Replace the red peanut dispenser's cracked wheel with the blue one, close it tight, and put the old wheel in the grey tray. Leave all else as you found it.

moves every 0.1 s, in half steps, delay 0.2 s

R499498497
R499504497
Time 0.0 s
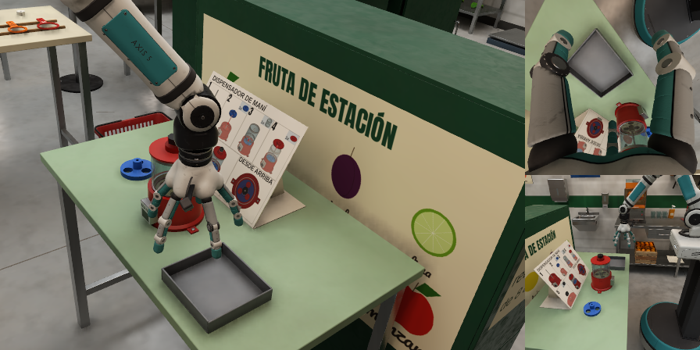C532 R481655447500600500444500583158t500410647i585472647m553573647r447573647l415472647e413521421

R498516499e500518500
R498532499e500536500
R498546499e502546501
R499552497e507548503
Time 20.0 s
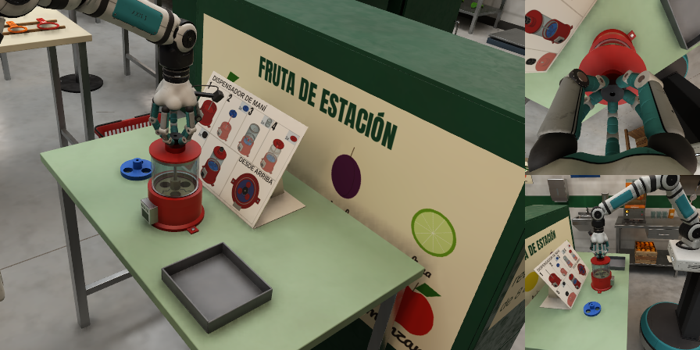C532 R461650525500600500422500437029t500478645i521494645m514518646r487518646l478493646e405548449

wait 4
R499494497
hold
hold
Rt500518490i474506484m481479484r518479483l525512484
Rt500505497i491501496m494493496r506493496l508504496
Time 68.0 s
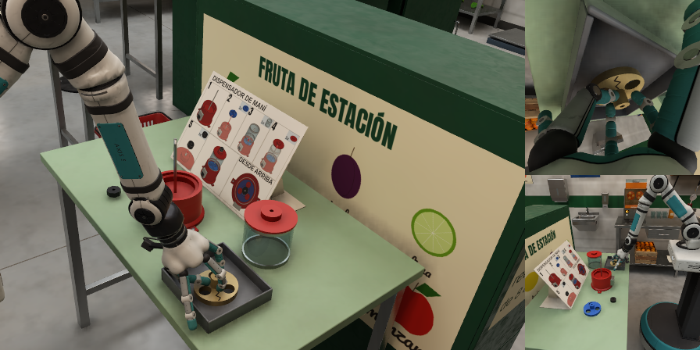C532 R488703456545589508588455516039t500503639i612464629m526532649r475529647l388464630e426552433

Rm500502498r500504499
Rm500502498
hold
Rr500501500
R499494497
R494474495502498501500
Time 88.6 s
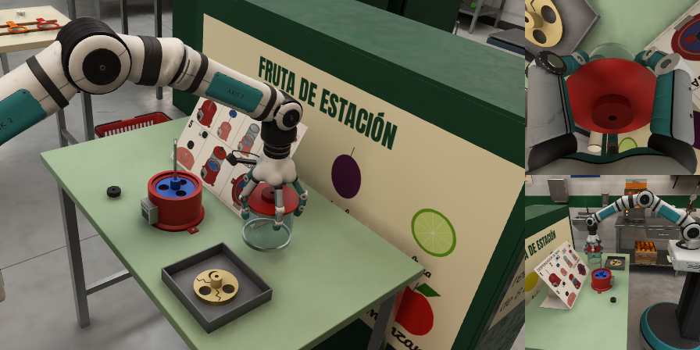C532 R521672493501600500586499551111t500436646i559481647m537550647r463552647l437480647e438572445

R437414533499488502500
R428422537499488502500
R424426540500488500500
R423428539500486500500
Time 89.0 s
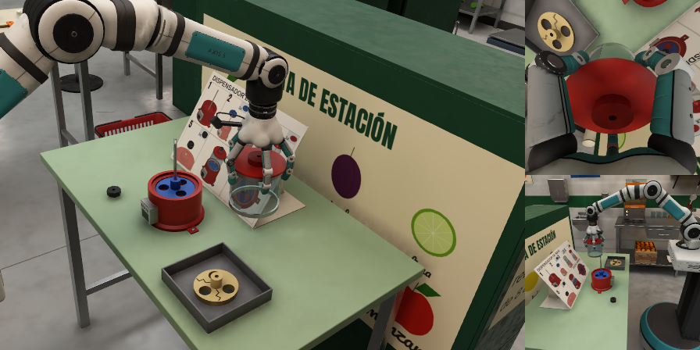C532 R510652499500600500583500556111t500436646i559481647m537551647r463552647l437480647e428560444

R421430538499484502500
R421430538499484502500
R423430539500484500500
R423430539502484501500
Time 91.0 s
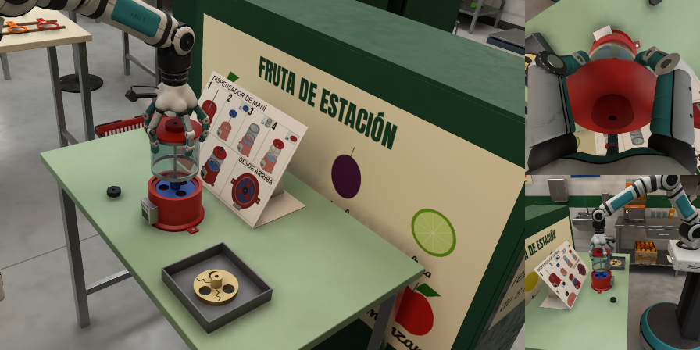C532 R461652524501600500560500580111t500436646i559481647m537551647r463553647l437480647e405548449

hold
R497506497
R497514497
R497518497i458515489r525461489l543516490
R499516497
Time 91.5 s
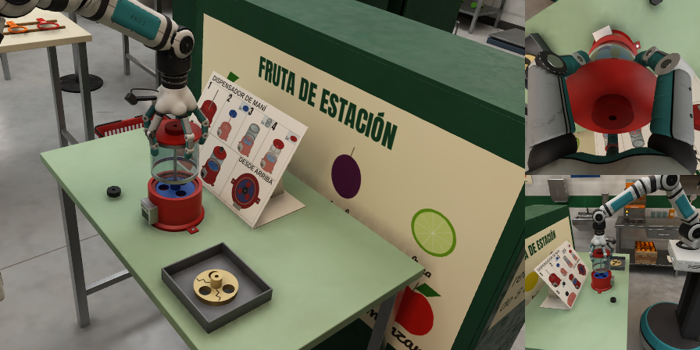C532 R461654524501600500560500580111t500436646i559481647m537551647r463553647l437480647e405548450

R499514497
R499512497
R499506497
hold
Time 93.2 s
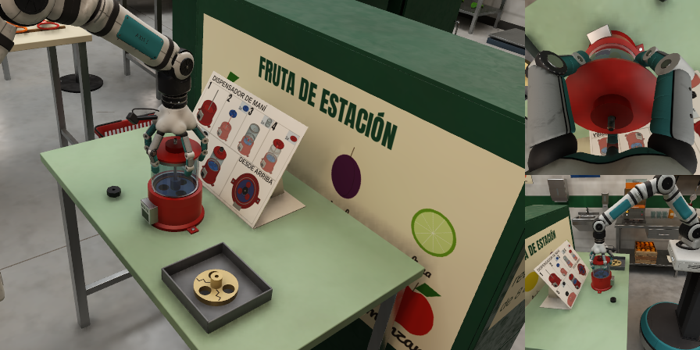C532 R461666525500600500559500580111t500436646i559481647m536551647r463552647l437480647e408552454

R499502497500500500500t500516499i478508497m485480497r514480497l522510498
Rt500501500i500500501m500500501r500500501l500500501
Rt500499500i501500500m500501500r500501500l499500500
R499502497500498500500
Rt500499500m500500499r500499500
R499496497i501500500m501500500r499500500l500500501
R499474497t500496500i504498500m503503500r497503500l496499500
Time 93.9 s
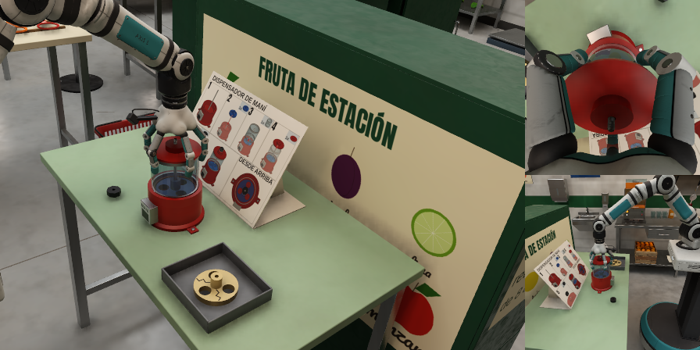C532 R461666525500600500559500581116t500434646i562481647m537553647r461555647l435479647e408552454

R499448497t500492500i509496500m506507500r495507500l492497500
R499430497503498499500t500491500i511496500m507509500r493509500l490496500
R499422497503490497500r496505500l494498500
R495412497510460487500t500497500l499499500
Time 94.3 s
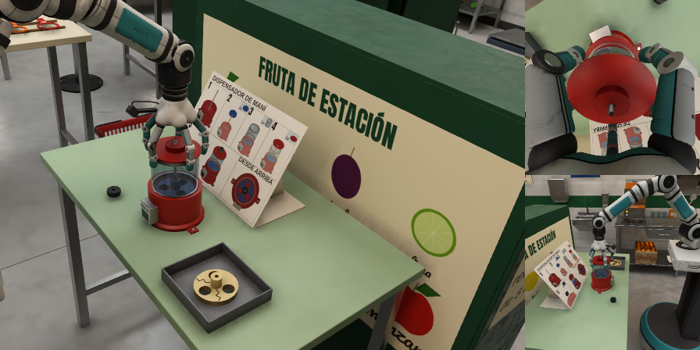C532 R461658525501600501558499581132t500426646i570477647m543559647r456561647l427477647e406549451

R487408499519426478500
R476418500519408473500
R467436505513404471500
R457462511507404470500
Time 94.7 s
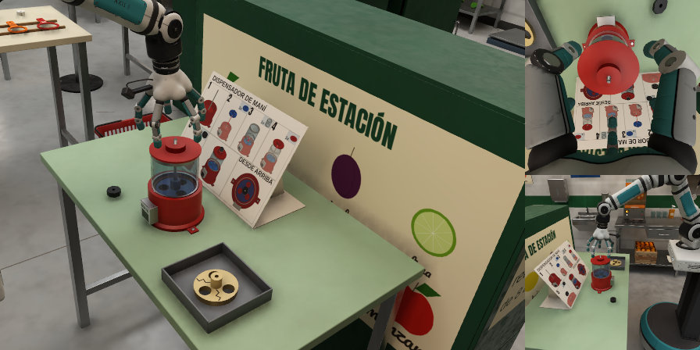C532 R459641526509599512523486596138t500423646i573476647m545562647r455563647l426476647e399542443

R447484515501402470500
R436508519496402470500
R428528522493402472500
R423550524489402475500
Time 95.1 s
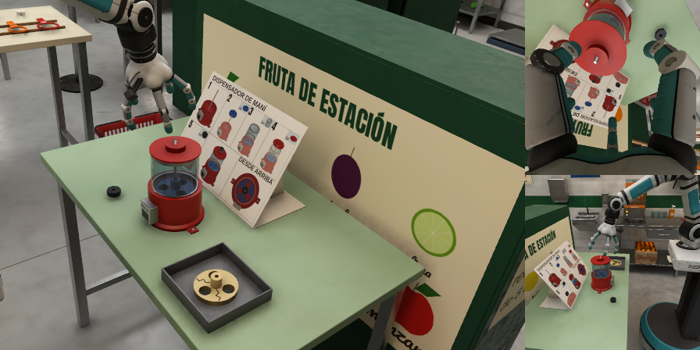C532 R447635530517595527442487580138t500423646i573476647m545562647r455563647l426476647e389535432

R420566525487402476500
R426576523484402477500
R434582520481402480500
R445590519476402485500
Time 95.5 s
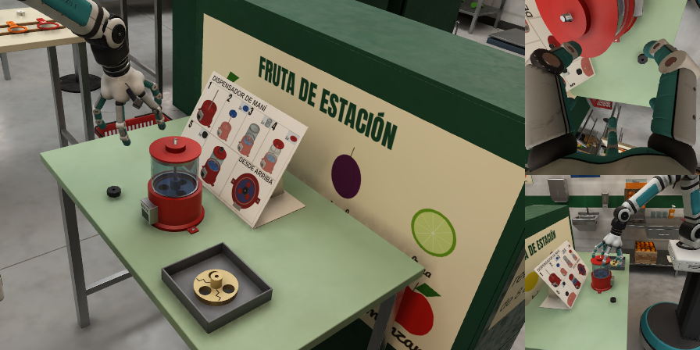C532 R433647535514594530404505529138t500423646i573476647m545562647r455563647l426476647e387535435

R455596517473402487500
R466602511470404493500
R474602508470410497500
R485586504475426502500
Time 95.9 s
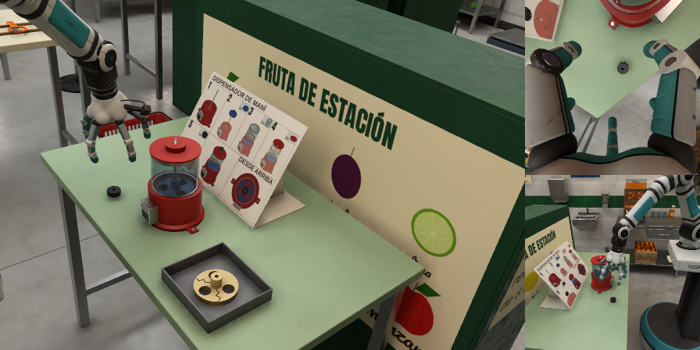C532 R421667539507598518412514455138t500423646i573476647m545562647r455563647l426476647e389542449

R493564501481446502500
R496538498488466503500
R499520497493482501500
R501508498497492501500
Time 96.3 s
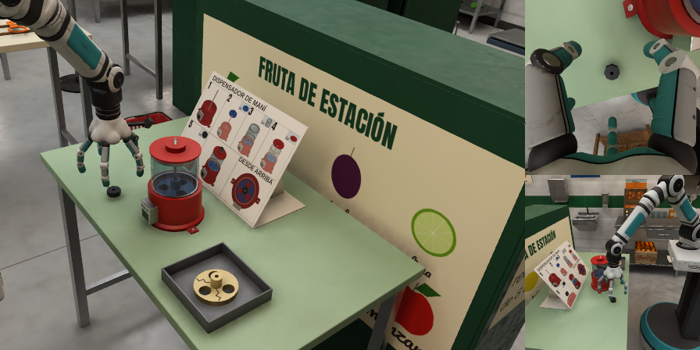C532 R418685540500600502444502417138t500423646i573476647m545562647r455563647l426476647e393554464

hold
hold
R499496497
hold
hold
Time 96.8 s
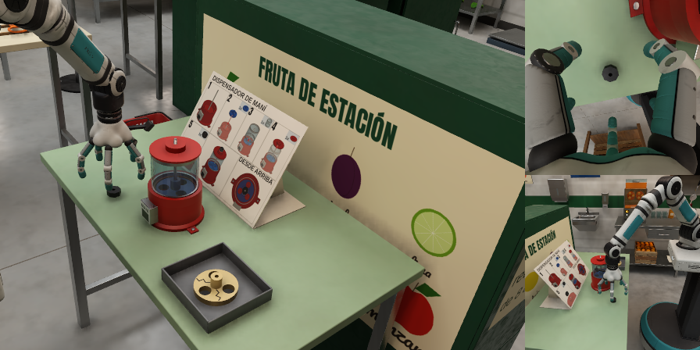C532 R418687539500600500449499414138t500423646i573476647m545562647r455563647l426476647e394557467

R497524501t500506500i497501500m498497500r502498500l502501500
R494550504t500509500i494502500m496494500r504495500l505502500
R495560502t500511500i491503500m494492500r505492500l508503500
R497554501t500508500i490503500m494491500r506491500l510503500
R499548497t500505500i489503500m493491500r506491500l510503500
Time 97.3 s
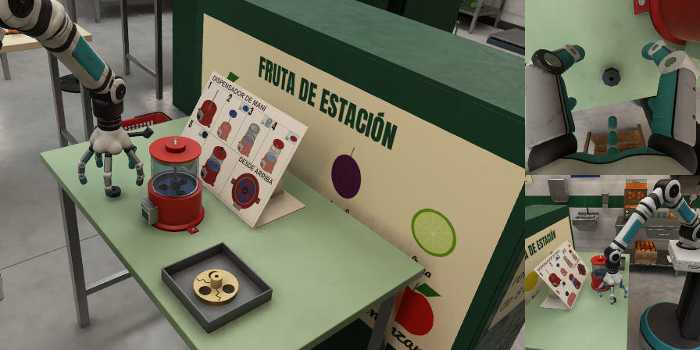C532 R417694540500600500449499414127t500430647i569478647m542558647r457559647l430477647e394560470

R499540497t500503500i489503500m493491500r507491500l510503500
R499522497t500504500i489503500m493491500r507491500l510504500
Rt500506500i489504500m493491500r507491500l511504500
Rt500507500i489504500m493491500r507491500l511504500
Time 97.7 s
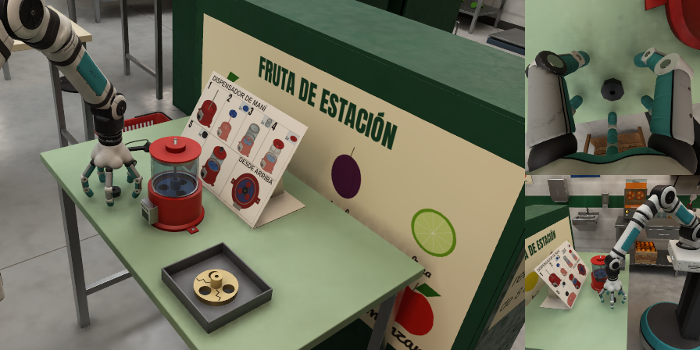C532 R417704540500600499449499414105t500437647i556482647m534548647r465548647l442481647e396566474

Rt500508500i489504500m493491500r507491500l511503500
Rt500509500i489503500m493490500r507490500l511503500
Rt500510500i489503500m493490500r507490500l511503500
Rt500510500i490503500m494492500r506491500l511504500
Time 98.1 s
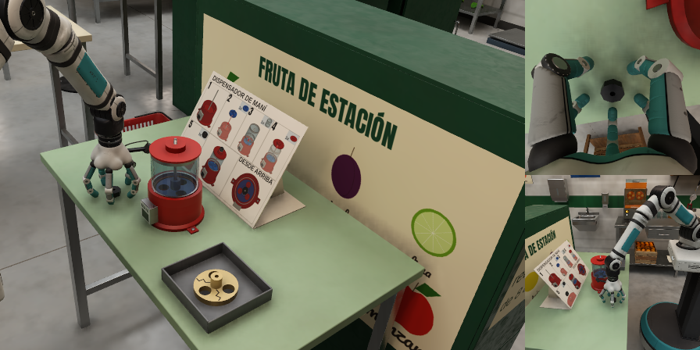C532 R417704540500600500449500414081t500446647i543486647m526537647r473537647l455485647e396566475

Rt500511500i495502500m497496500r503496500l506502500
Rt500511500i496502500m498497500r502497500l506502500
Rt500502500i498501499r502498499l503501499
Rt500507497i486504495m492489495r508488495l514505495
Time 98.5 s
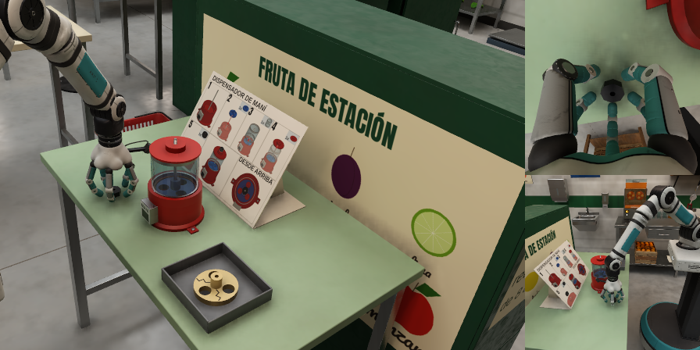C532 R417704540500600500449500414057t500459647i533489647m520528647r479529647l466489647e396566475

Rt500502500i498501500m499498500r501498500l502501500
R499498497500498500500t500503501i498501501m499498501r501498501l503501501
Rt500502501i500500502m500500502r500500502l501500502
Rt500504501i497501501m498497501r502497501l504501501
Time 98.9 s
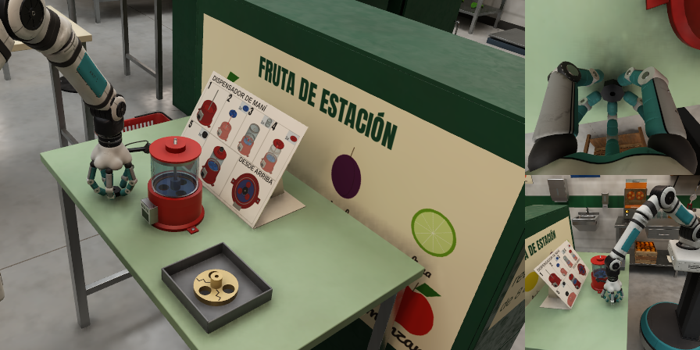C532 R417704540500600500449500414044t500465646i527491645m516523645r483523645l473491645e396566475

Rt500505500i496501500m497496500r503497500l505502500
R501498498500498500500t500505500i495501500m497496500r503496500l505502500
Rt500506500i495502500m497495500r503496500l506502500
Rt500505500i500500499m500499500r500499500l501500500
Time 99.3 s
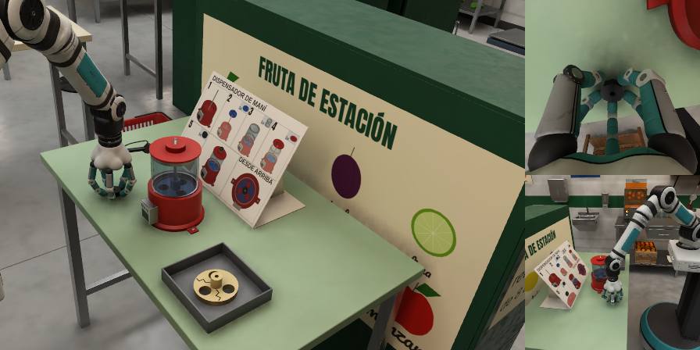C532 R417704540500600500450499413037t500471647i524492647m514520647r485521647l477492647e396566475

R499498497t500505500i500500499r500500499
Rt500506498i490503496m494491496r506492496l511504495
R499498497500498500500t500516492i475508487m484479486r515479487l526508486
Rt500525484i465512476m478469474r522469475l536512474
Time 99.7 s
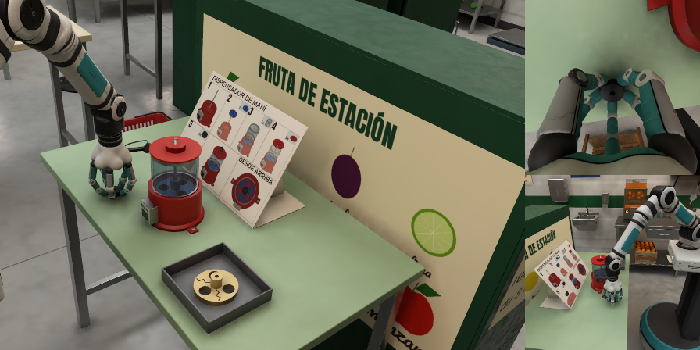C532 R417704540500600499451499413034t500475647i524492647m514520647r485521647l477493648e396566475

R499494497t500527482i463513472m477468471r523468472l539512470
R499474497503502499500t500526483
R499450497505504498500
R502422496510504498500r521468472
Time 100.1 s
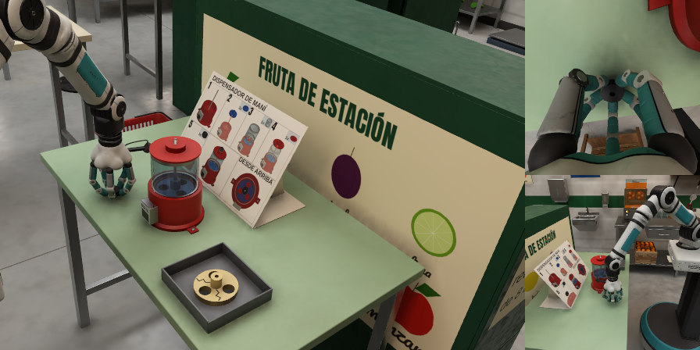C532 R417704540500600499451499413029t500477646i521492646m512518647r487519646l479494647e396566475

R504404495515502496500i465514473
R509392491519502493500
R514388489519504493500
R524388487516506494500
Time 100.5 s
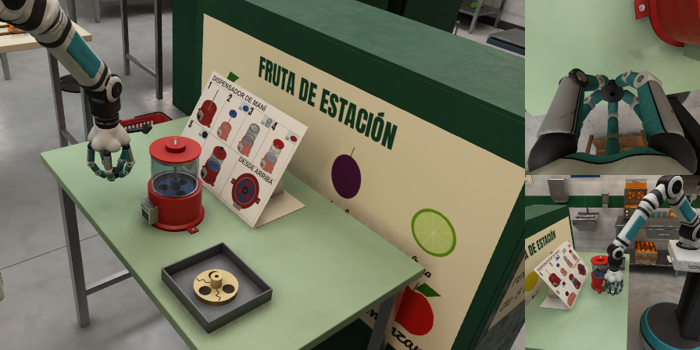C532 R418683540503599511449511415029t500477646i521492646m512518647r487519646l479494647e392552462

R533392485513508495500
R547400480509510495500
R559408477503512497500
R574422472500516500500
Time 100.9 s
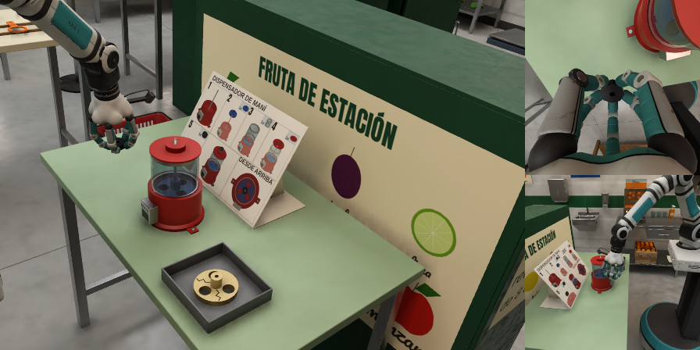C532 R424663538507598520446521419029t500477646i521492646m512518647r487519646l479494647e390543450

R586436467495518502500i465514473m478468471r520467472
R594448464489520506500
R596458463486520507500
R588472466485520509500
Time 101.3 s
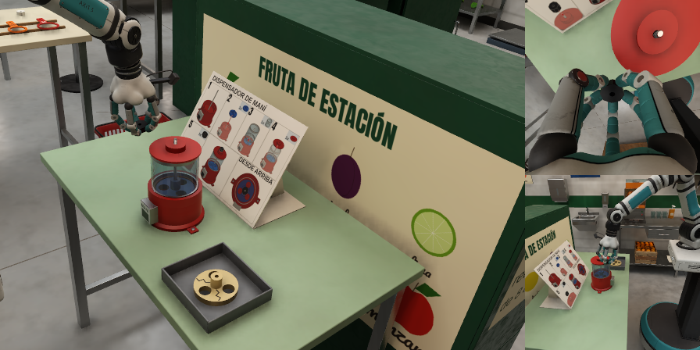C532 R441647532509598518436519425029t500477646i521493646m512518647r487519646l479493647e391539441

R575484471484516510500
R551498480484510510500
R529508489485506509500i466515474
R511506494491502505500
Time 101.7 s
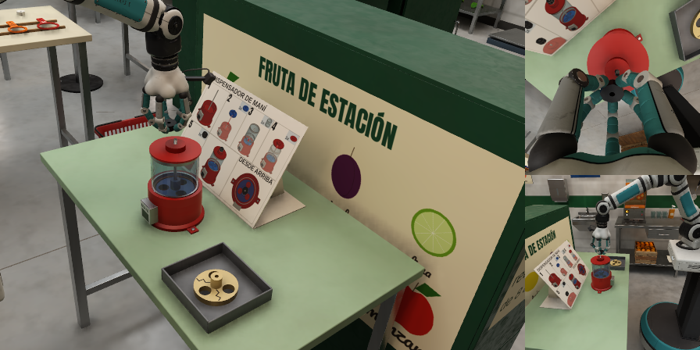C532 R459642525503600505426506433029t500477646i521493646m512518646r487519646l479493647e400542444

hold
R498496495500500500500
hold
R499500497
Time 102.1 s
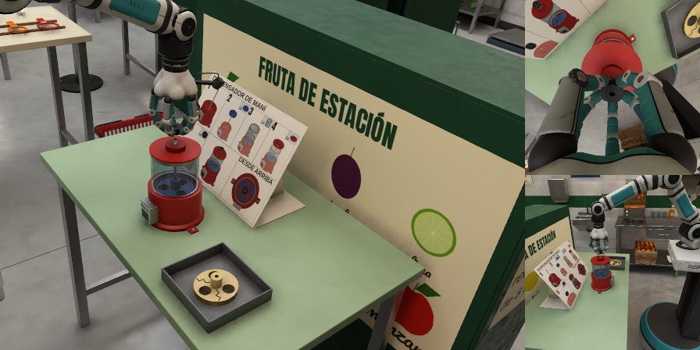C532 R461644524500600500425500434029t500477646i521493646m512518646r487519646l479493647e404546447

R500510500
R498518499m479467471r520467472l538513470
R499520497
R499516497
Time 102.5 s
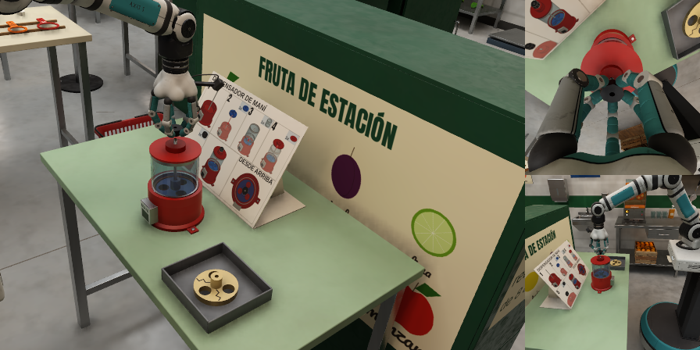C532 R461645525500600500425500434029t500477646i521493646m512518647r487519646l479493647e404546448

R500514496
R499512497
R499506497
R499502497
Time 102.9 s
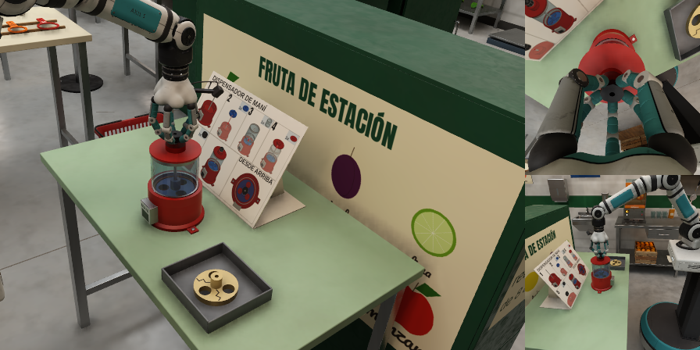C532 R461649525500600500425500434029t500477646i521493646m512518646r487519646l479493647e405547449

hold
hold
R499502497500544500500
R499502497500586500500
R499502497500604500500
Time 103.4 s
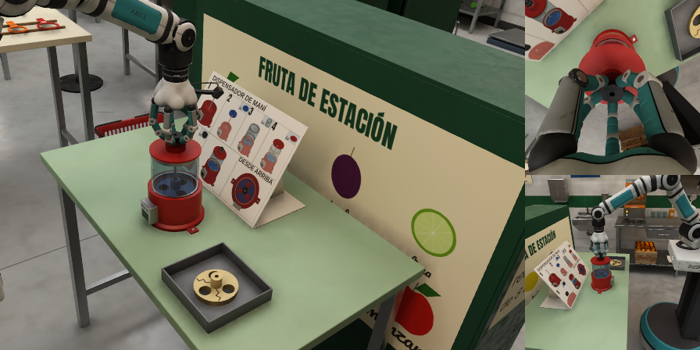C532 R461650525500600500422500437029t500477646i521493646m512518646r487519646l479493647e405547449

R499502497500606500500
R499502497500606500500
R499502497500606500500i466516474r519466472
R501502498500606500500
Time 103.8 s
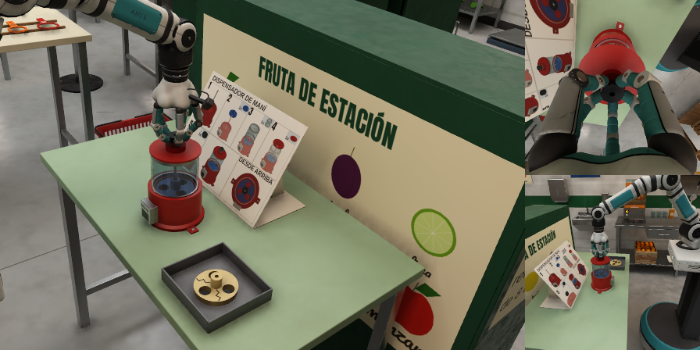C532 R461650525499600500400499508029t500477646i521493646m512518646r487519646l479494647e405547449

R501502498498606499500
R501502498498606499500
R501502498500606500500
R501502498500606500500
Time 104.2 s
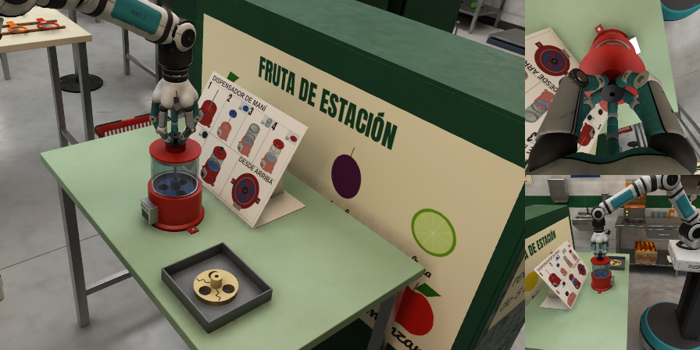C532 R461650525500600500435500576029t500477646i521493646m512518646r487519646l479494647e405547449

R501502498500606500500
R501502498500606500500
R502502496500606500500
R502502496500604500500
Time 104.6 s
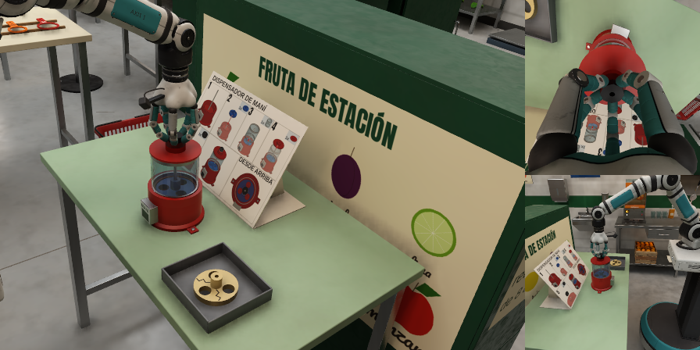C532 R461650525500600500507500600029t500477646i521493646m512518646r487519646l479493647e405547449

R502502496500604500500
R502502496500606500500
R502502496500606500500
R502502496500606500500
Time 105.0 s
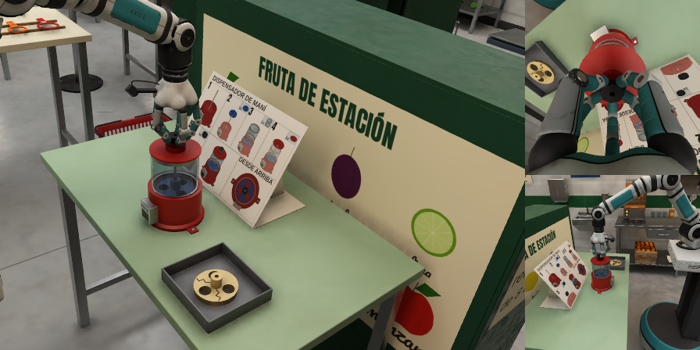C532 R461650525501600500575500566029t500477646i521493646m512518646r487519646l479493647e405547449

R502502496500606500500
R502502496500606500500i467517475l538514470
R500502496502606501500
R500502496502606501500
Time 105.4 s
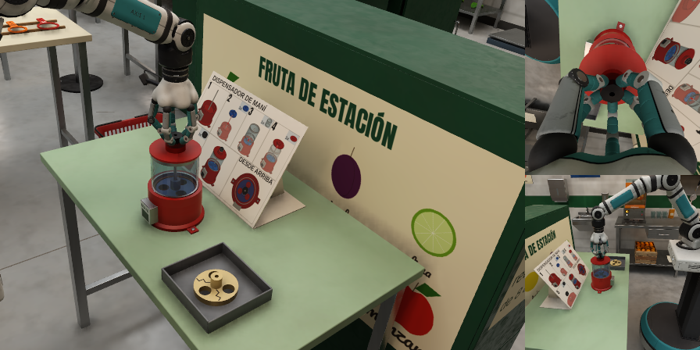C532 R461650525501600499600499494029t500477646i521493646m512518646r487519646l479493647e405548449

R500502496500606500500
R500502496500606500500
R500502496500606500500
R500502496500606500500
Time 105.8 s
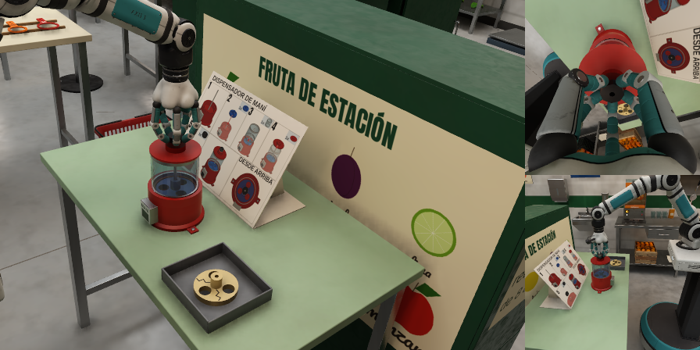C532 R461650525500600499559500419029t500477646i521493646m512518646r487519646l479494647e405548449

R500502496500606500500
R500502496500606500500
R499502497500598500500
R499502497501562498500
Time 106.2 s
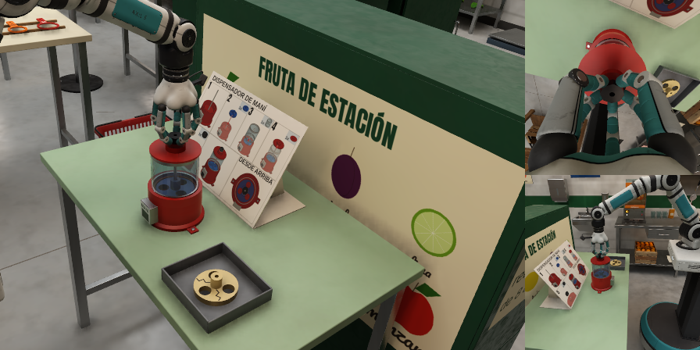C532 R461650525500600499494499400029t500477646i521493646m512518646r487519646l478494647e405548449

R499502497501524498500t499525484m480466470
hold
hold
R499500497t499520489i473511483m484473480r516474481l530511479
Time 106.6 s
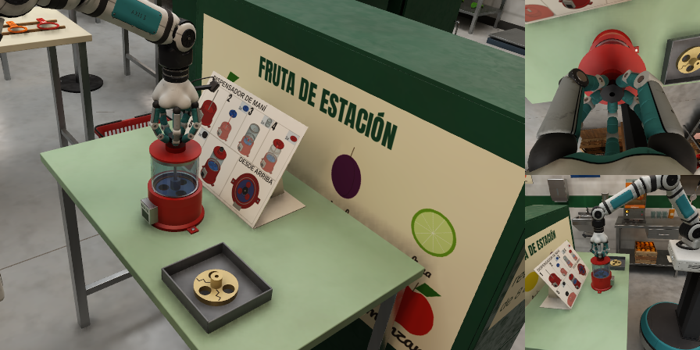C532 R461650525500600500458500409029t500477646i521493646m512518646r487519646l479494647e405548449

Rt500507497i490505496m494490495r505490495l511504495
R501498498500498500500t500499500i500501500m500500501r500500501l500500501
Ri501500500m500501500r499500500l499500500
R499498497t500500499m500500499r500500499
R499498497502492501500t500500499i500500499m500500499l500500499
R499498497502454501500t500498499i502500499m502501499r499501499l498499499
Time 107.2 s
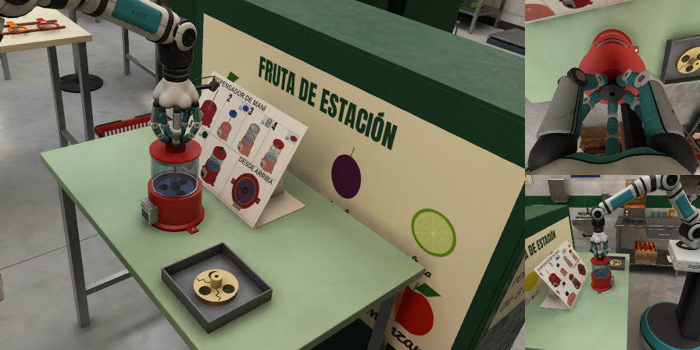C532 R461650525500600499459499409034t500475646i523493647m513521648r485521647l476493648e405548450

R499498497500416500500t500493500i507498499m505505499r496505499l493498499
R499496497501398498500t500492501m507506499r496505500l492497499
R499496497500394500500t500496501i505498501m505504500l495498500
R500498496500392500500t500500501m502501500l499499500
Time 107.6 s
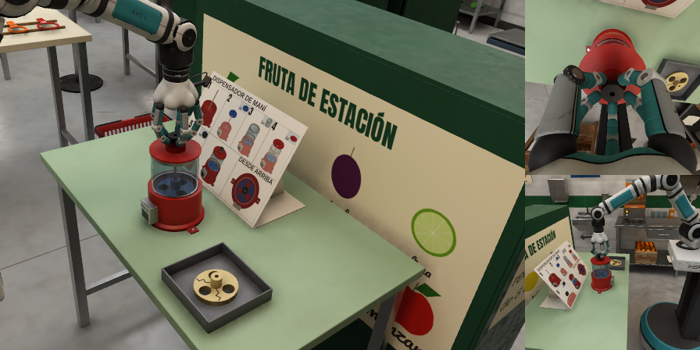C532 R461650525500600499500499400042t500470646i527492646m516523646r483523646l472492647e405548449

R501498498500394500500
R501498498502394501500t500501500
R499498497502394501500m499500500
R500498496500394500500
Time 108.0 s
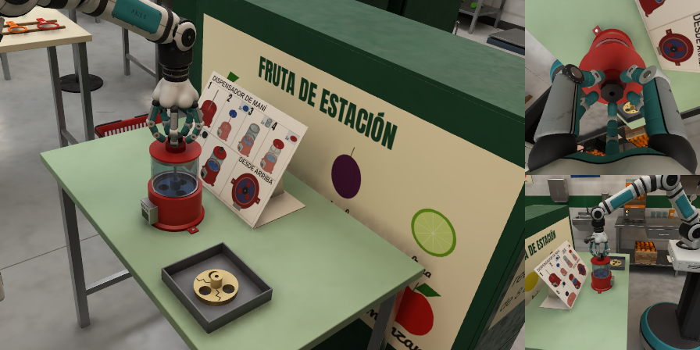C532 R461650525500600499571499430048t500468647i531490647m519526646r481526646l470490646e405548449

R499498497500394500500
R499498497500394500500
R499498497500394500500
R499496497500394500500
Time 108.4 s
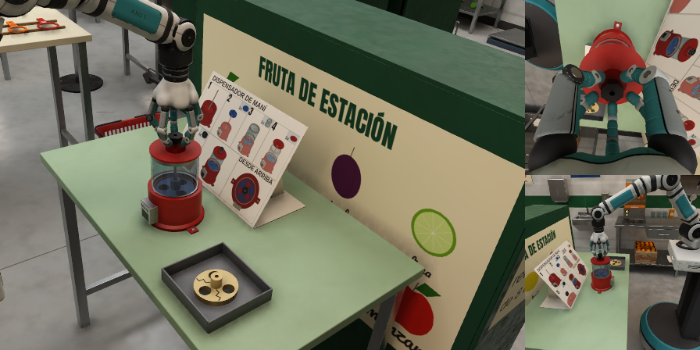C532 R461650525500600500600500502047t500469647i531490647m518526646r481526646l470490646e405548449

R499498497500394500500
R499498497500394500500
R499498497500394500500
R501498498500394500500
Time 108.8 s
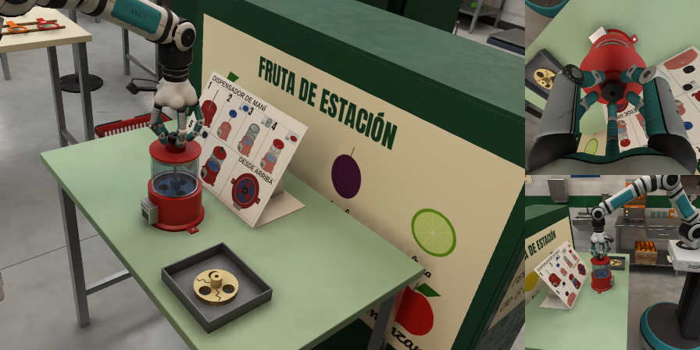C532 R461650525500600500569500573047t500469647i531490647m518526646r481526646l470490646e405547449

R501498498500394500500
R499498497500394500500
R499498497500394500500
R499498497500394500500
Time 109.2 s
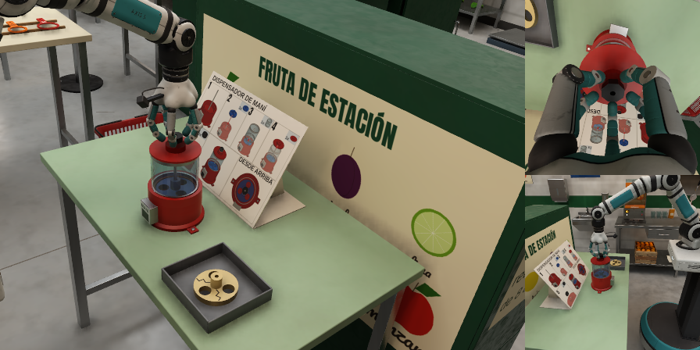C532 R462650525500600500496500600047t500469647i531490647m518526646r481526646l470490646e405547449

R500498496500394500500
R500498496500394500500
R499496497500394500500
R499496497500394500500
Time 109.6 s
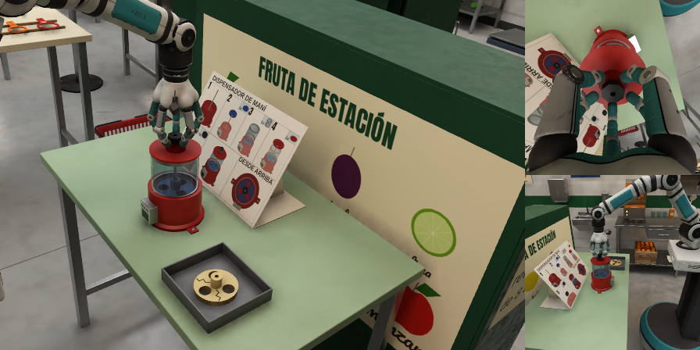C532 R461650525500600500426500567047t500469647i531490647m518526646r481526646l470490646e405547449

R499498497502394501500
R499498497502394501500
R499498497500394500500
R499498497500394500500
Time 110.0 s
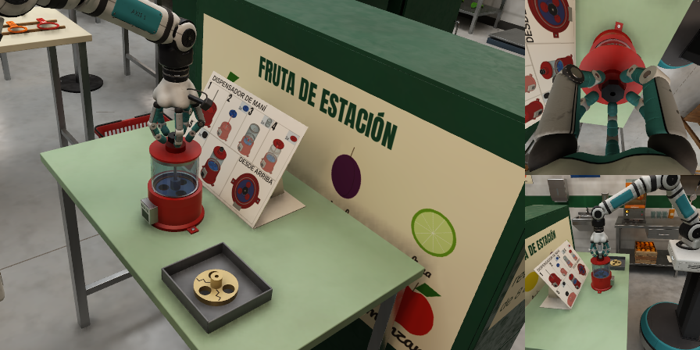C532 R461650525500600500400500494047t500469647i531490647m518526646r481526646l470490646e405547449

R499498497500420500500
R500498496500464500500
hold
hold
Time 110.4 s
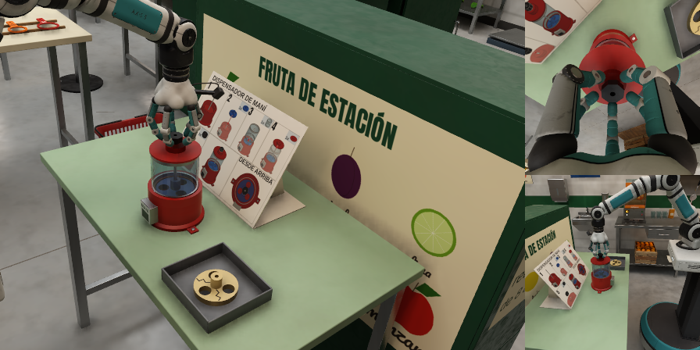C532 R461650525500600500424499435047t500469647i531490647m518526646r481526646l470490646e405548449

Ri499500500m501500500
Rt500504500i496501500m499497500r502497500l503501500
Rt500505500i495502500m498497500r503496500l504502500
Rt500505500i495502500m497497500l504502500
R499498497500502500500t500505500i494502499m497497500r503496500l505502500
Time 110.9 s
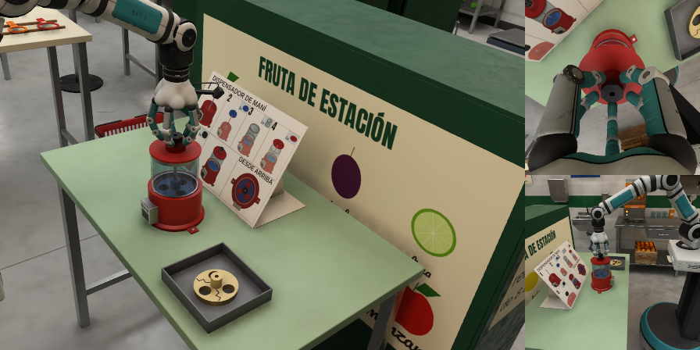C532 R461650525499600500425499434044t500471647i529491647m518525646r482525646l471490647e405548449

Rt500505500i494502499m498497500r503496500l505501500
Rt500505500i495501500m498496500r503496500l505501500
R499498497500502500500t500499500i500499500m498496500r501498500l500499500
R499498497500510500500t500502499i498500499m500499500l502501499
